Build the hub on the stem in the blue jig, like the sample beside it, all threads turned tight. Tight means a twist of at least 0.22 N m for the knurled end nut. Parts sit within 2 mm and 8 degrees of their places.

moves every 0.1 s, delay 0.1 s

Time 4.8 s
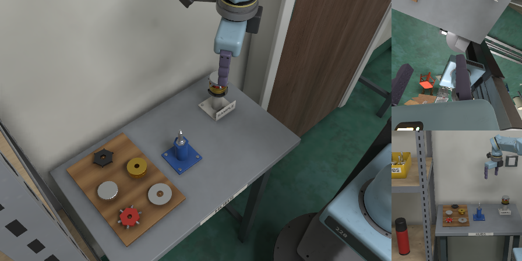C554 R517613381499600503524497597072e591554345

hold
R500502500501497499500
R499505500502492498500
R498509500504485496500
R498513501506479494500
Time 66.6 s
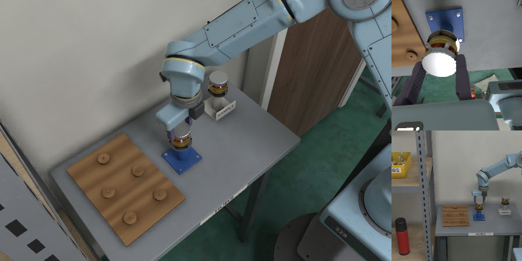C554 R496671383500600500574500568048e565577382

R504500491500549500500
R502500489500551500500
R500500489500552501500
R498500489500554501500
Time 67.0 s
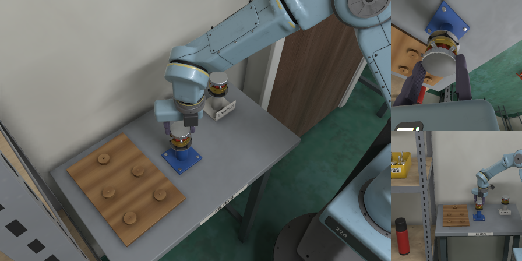C554 R497671378500600500600500498048e564574374

R496500489499554500500
R493500490499554500500
R492500492500554500500
R490500493500556501500e491502484
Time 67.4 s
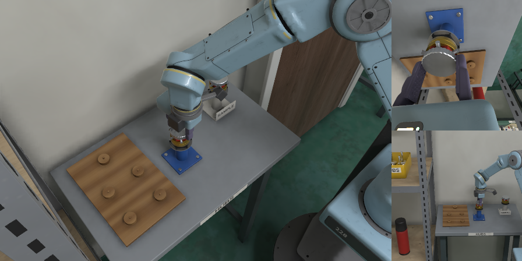C554 R496671374501600500567500426048e561572365

R488500495500558501500
R487500498499557500500
R487500501500557500500
R488500503500556501500
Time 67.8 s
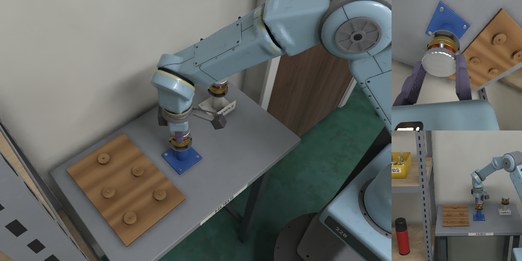C554 R491671373501600500486500401048e557574358

R489500506500556501500
R490500508500556501500
R492500510500557500500
R494500511500556500500
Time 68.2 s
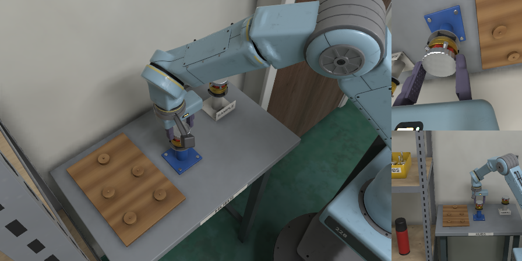C554 R486671375500600500416500446048e552577351

R497500512500556501500
R500500512500557501500
R502500512500557500500
R504500511500556500500e494505489
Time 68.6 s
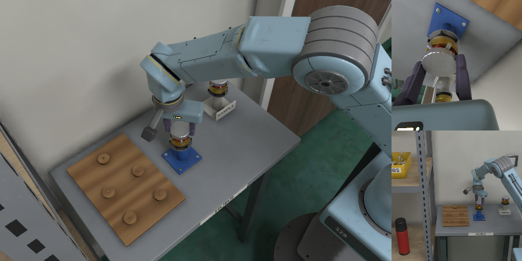C554 R486671380500600500404500529048e548580345

R506500510500557500500e496504488
R509500508500558500500e496504485
R510500506500557500500
R511500503501556500500
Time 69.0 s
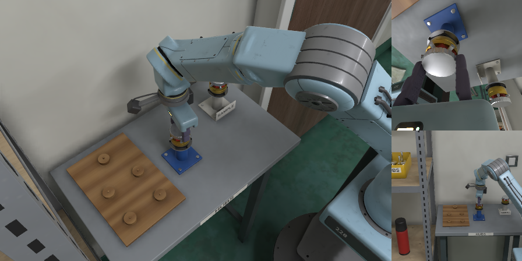C554 R489672384500600499461501592048e545582339

R511500501501556500500
R511500499500553500500
R509500497500544500500
R506500497500533500500
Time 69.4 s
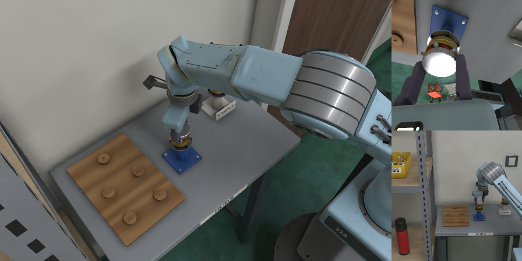C554 R494672384500600500540500592048e543585330

R503500498500520500500
R501500499500509500500
R500500500500502500500
R500500500
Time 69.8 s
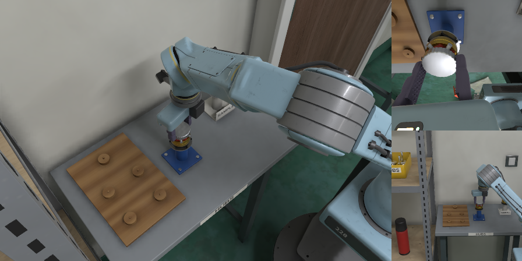C554 R495671383500600500562500578048e542588325

hold
R500500500500500500512
hold
hold
hold
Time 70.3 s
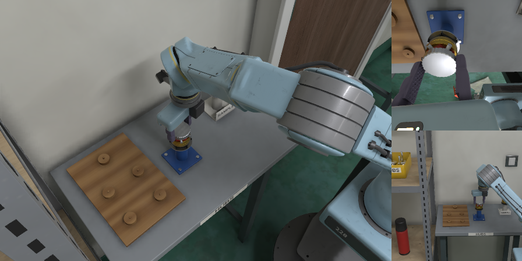C554 R495671383500600500562500578055e542588325

R500500501500495500500
R499500504500485500500
R496500506500473500500
R491500506500460500500
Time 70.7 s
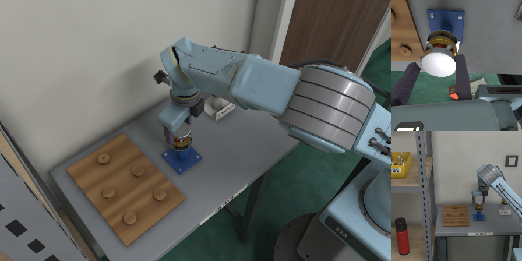C554 R495672384500600500553500584060e542587327

R488500504500450500500
R487500501500445500500
R486500498500444500500
R486500495500443500500
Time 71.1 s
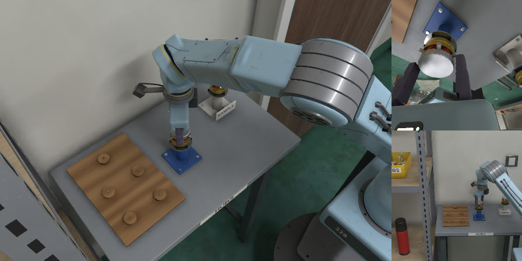C554 R490672386500600500485500599060e544584336

R488500492500443500500
R491499489500444500500
R493499487500443500500
R496500487500444500500e508493515
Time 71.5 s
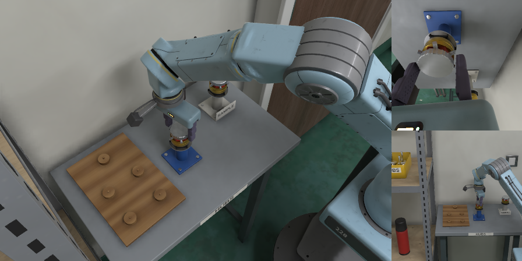C554 R485672382500600500415500552060e546582343

R499500486500443500500
R502500486500444500500
R505500486500444500500
R508500488500444500500
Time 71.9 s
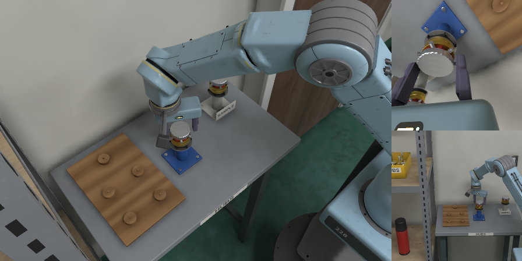C554 R484672376500600500405500469060e549579349

R510500490500443500500
R511500492500443500500
R513500495500443500500
R515500498500443500500
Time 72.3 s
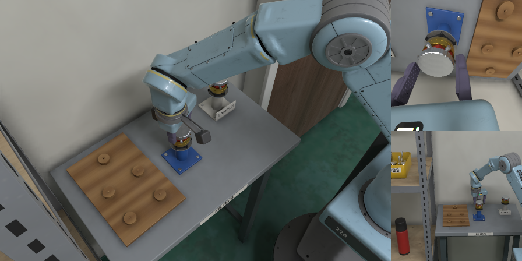C554 R488672372500600500462500408060e554575354

R515500501500444500500
R514500504500443500500
R512500507500444501500e513496522
R510500509500445500500e512498523
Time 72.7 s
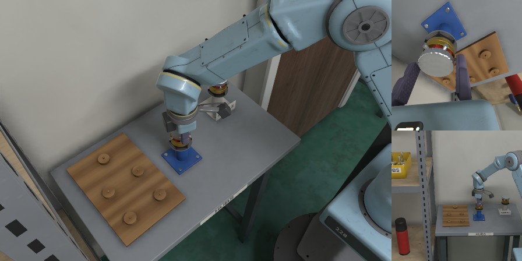C554 R495672372500600500546500411060e560572361

R508500511500447500500e510500522
R506500512500448500500
R503500513500449500500
R500500513500449500500
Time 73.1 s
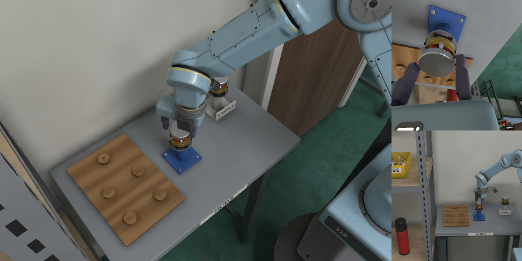C554 R498671377500600500596500474060e564572371

R498500512500448500500
R495500511500448500500
R492501509500451500500
R492500506500462500500
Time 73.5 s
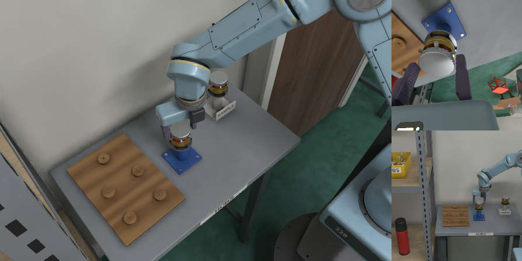C554 R498671382500600500587500550060e565575380

R494500502500474500500
R497500500500486500500
R499501500500496500460
R499500500500500500460
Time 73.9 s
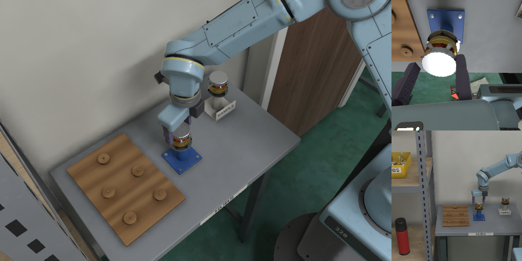C554 R495672383500600500558500582060e565578384

R499500500500500500460
R500500500500500500460
R500500500500501500490
R500500500500501500490
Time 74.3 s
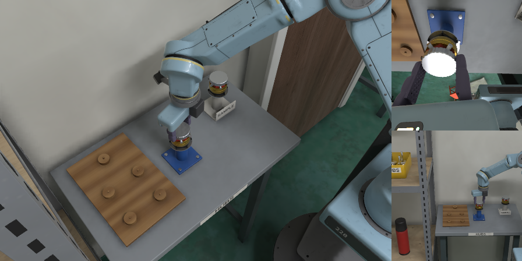C554 R495672383500600500557500582048e565578384

R500500500500502500490
R501500499500509500500
R503500497500519500500
R505500495500533500500
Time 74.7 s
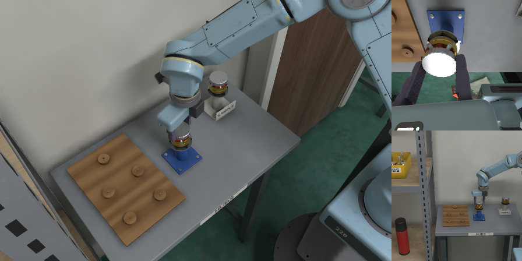C554 R495672383500600500563500578048e565578383

R506500492500543500500
R504500490500549500500e500492484
R503500489500551500500e498494484
R500500488500553500500
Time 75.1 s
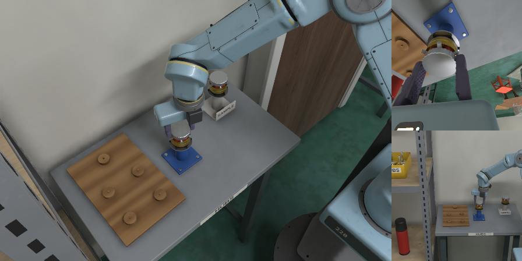C554 R497672380500600500596500529048e565574377

R498500488500554500500
R496500489499554500500
R494500490499553501500
R492500491500553500500
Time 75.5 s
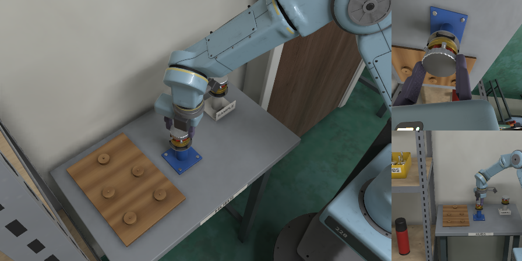C554 R497672376500600500586500449048e562572368

R490500493500554500500
R488500495499554500500
R488500498499554501500
R487500500500555501500
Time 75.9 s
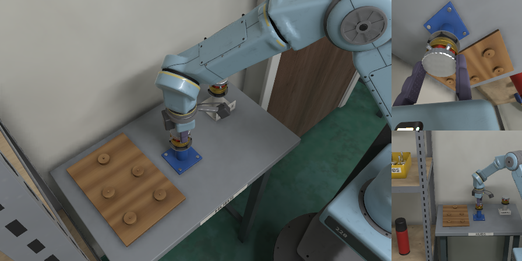C554 R493672373501600500522500402048e558573360

R488500502500554500500
R488500505500554500500
R490500507500554501500
R492500509500554501500
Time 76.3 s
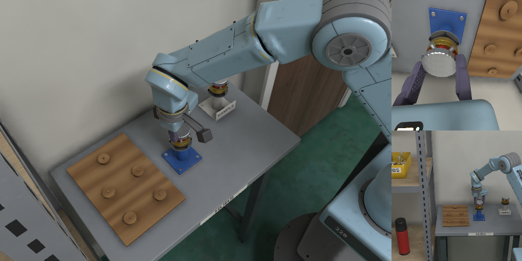C554 R488672374501600500443501418048e553576352

R493500511500555501500e491507492
R495500511500554500500
R498500512500554500500
R500500512500554501500
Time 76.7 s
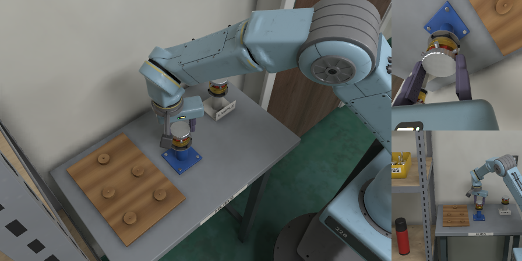C554 R486672378501600500401501487048e549579348

R503500511500554501500
R505500511500555500500
R507501509500554500500
R508500507501554500500
